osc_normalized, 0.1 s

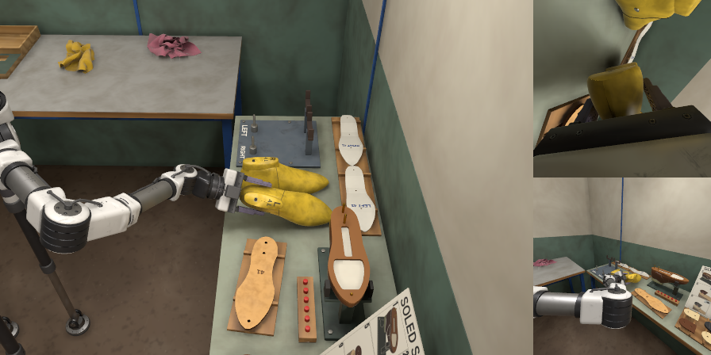R 892 7 86, 93 1 -35, 27 63 73, 69. Base. Camera 865 -969 1041, 3 74 -67, 100 -4 0

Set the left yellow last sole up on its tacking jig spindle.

[-0.003, -0.012, 0.021, 0.172, -0.037, -0.030, -0.08, 0.000, 0.000, 0.000]
